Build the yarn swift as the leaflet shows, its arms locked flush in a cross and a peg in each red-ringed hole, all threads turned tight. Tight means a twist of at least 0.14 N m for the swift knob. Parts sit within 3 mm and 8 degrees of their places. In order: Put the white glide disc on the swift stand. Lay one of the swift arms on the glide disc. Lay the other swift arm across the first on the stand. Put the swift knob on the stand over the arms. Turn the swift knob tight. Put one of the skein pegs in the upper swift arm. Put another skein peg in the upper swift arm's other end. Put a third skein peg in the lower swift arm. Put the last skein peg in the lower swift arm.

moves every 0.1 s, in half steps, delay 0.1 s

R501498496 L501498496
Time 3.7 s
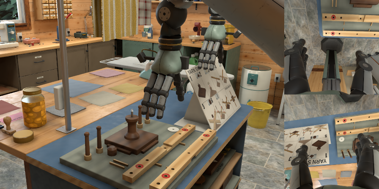C517 R571557532501600500441500419126t500425645i523574647m500574647r477574647e639472501 L517565437500600500559500581126t500576645i523426647m500426647r477426647e506475365

hold
R504496498
R510496501500502500500
R514494502499502502500
R520494504497504503500
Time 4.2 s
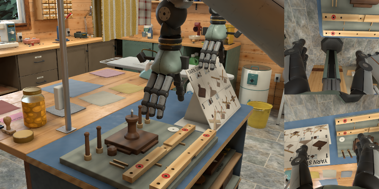C517 R572557533500600499440499420126t500425645i523574647m500574647r477574647e640472502 L517565437500600499559500581126t500576645i523426647m500426647r477426647e506475365

R525492505497504503500e517498499
R529492506497504503500e520496496
R533492507496506505500e525498498
R539492507495506503500e530502499
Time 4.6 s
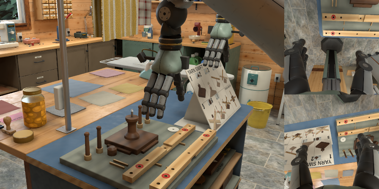C517 R577556535498600497438496422126t500425645i523574647m500574647r477574647e644472501 L517565437500600499559500581126t500576645i523426647m500426647r477426647e506475365

R542492507493506505500e533502499
R546494505492508506500e541504498
R547496503491508508500e544508498
R550500500491508508500e547512498
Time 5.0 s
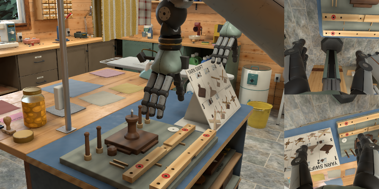C517 R586555537493599491434489426126t500425645i523574647m500574647r477574647e654472501 L517565437500600500559500581126t500576645i523426647m500426647r477426647e506475365

R549504497489506509500e548516499
R551506493485506511500e551518499
R549510489484506513500e551522499
R544514482483504514500e552528497 L500500497
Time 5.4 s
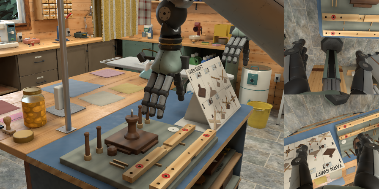C517 R597556536484597483432476431126t500425645i523574647m500574647r477574647e666476500 L517565437500600500559500581126t500576645i523426647m500426647r477426647e506475365

R539520478481504516500e551534499
R535522472480502517500e550538500
R527526465479500519500e547544500
R518528460478498520500e541550504
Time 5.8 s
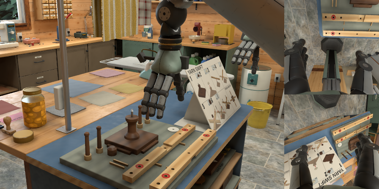C517 R605561531472591469435458437126t500425645i523574647m500574647r477574647e679484499 L517565437500600500559500581126t500576645i523426647m500426647r477426647e506475365

R510530454476496522500e537556505
R501530446475492523500
R491528440475490523500
R482524435474488525500
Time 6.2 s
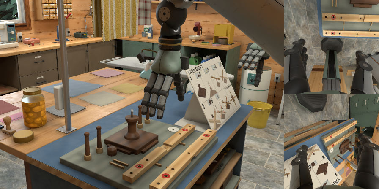C517 R606567521459578453446437444126t500425645i523574647m500574647r477574647e689496500 L517565437500600500559500581126t500576645i523426647m500426647r477426647e506475365

R474522428472484526500e507568514
R468518423472480526500e500572518
R459512418474478528500e489576519
R455504414474476528500e485574524
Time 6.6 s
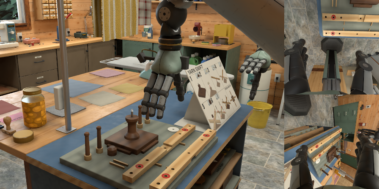C517 R599571506453557433467418453126t500425645i523574647m500574647r477574647e692511502 L517565437500600500559500581126t500576645i523426647m500426647r477426647e506475365

R453498413475474526500e472572526
R453496416479474524500e465568526
R453494426486476520500e458558528
R451496434493478515500e450546525
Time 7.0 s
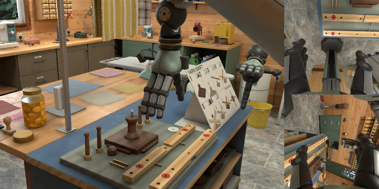C517 R589571488458536416491407464126t500425645i523574647m500574647r477574647e687525507 L516565437500600500559500581126t500576645i523426647m500426647r477426647e506475365

R449496446501480511500e443536527
R449498452506482508500e440526525
R451498456509484505500e439516522
R451496456512484505500e437506522
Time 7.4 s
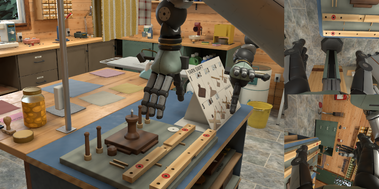C517 R578571477469534411503407463126t500425645i523574647m500574647r477574647e676533512 L516565437500600499559501581126t500576645i523426647m500426647r477426647e506475365

R453496457513482503500e428498523
R457496458517484501500e432488521
R460496461520484501500e433478517
R464494462521484503500e435470515
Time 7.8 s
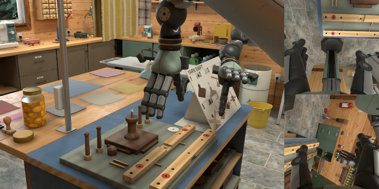C517 R567571468481545413511413453126t500425645i523574647m500574647r477574647e658531518 L516566437500600499559501581126t500576645i523426647m500426647r477426647e506475365

R468494467523484501500e434462510
R472496471524484499500e434458507
R475496476527486499500e439454504
R477494483528486501500e442446500
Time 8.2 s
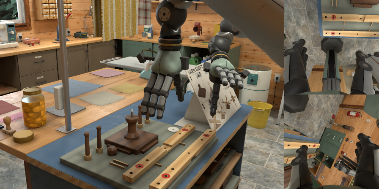C517 R561570463490557419517421442126t500425645i523574647m500574647r477574647e648525519 L516566437500600499559501581126t500576645i523426647m500426647r477426647e506475365

R481496489530488499500e446440496
R484496494530490499500e452436491
R487496500530492499500e458438488
R488494505530492499500e462436486
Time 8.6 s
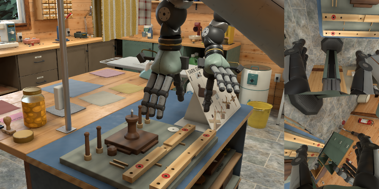C517 R558570462497574432523435428126t500425645i523574647m500574647r477574647e638512518 L516566437500600499559501581126t500576645i523426647m500426647r477426647e506475365

R490492512530494499500e462438480
R491492516533496499500e468438478
R493490520531496500500e473440477
R496488523530496499500e478436473
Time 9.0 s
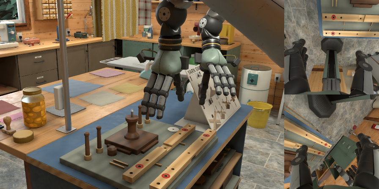C517 R555569466500587451525452416126t500425645i523574647m500574647r477574647e631499515 L516566437500600499559501581126t500576645i523426647m500426647r477426647e506475365

R496486526527498499500e481442473
R498484527527500499500e485446471
R499482528527500499500e488448471
R499482528526500501500e489452472
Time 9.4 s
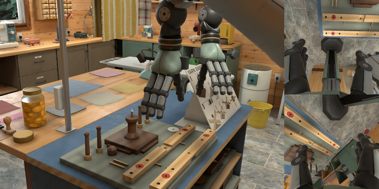C517 R555567473501595469526470408126t500425645i523574647m500574647r477574647e628486509 L516566437500600499559500581126t500576645i523426647m500426647r477426647e506475365

R499482528523502501500e491458474
R502482525521502500500e494460474
R502482525518502500500e494464474
R502480523518502500500e497468476
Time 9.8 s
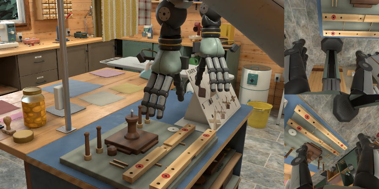C517 R554563480501599485526486404126t500425645i523574647m500574647r477574647e627477504 L516566437500600499559500581126t500576645i523426647m500426647r477426647e506475365

R503482521516502500500e496474480
R504484517513502500500e497478482
R504486514510502501500e497482485
R504490511510502501500e495486488
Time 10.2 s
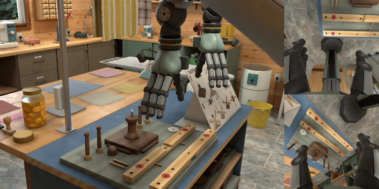C517 R555560485500600495524495403126t500425645i523574647m500574647r477574647e628471499 L516566437500600500559500581126t500576645i523426647m500426647r477426647e506475365

R502492507e495490490
R500494503504500501500
R502496501503500500500
hold
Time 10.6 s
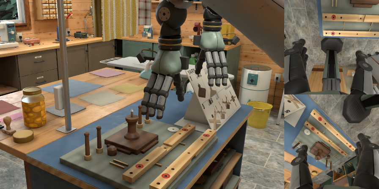C517 R555559487500600500524500403126t500425645i523574647m500574647r477574647e628468497 L516566437500600500559500581126t500576645i523426647m500426647r477426647e506475365

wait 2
R501498496
hold
R502498494
R502498494
R502496494
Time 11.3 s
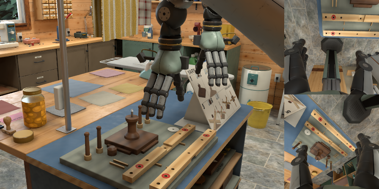C517 R555559487500600500524500403126t500425645i523574647m500574647r477574647e628468497 L516565437500600500559500581126t500576645i523426647m500426647r477426647e506475365

hold
hold
hold
B504495504
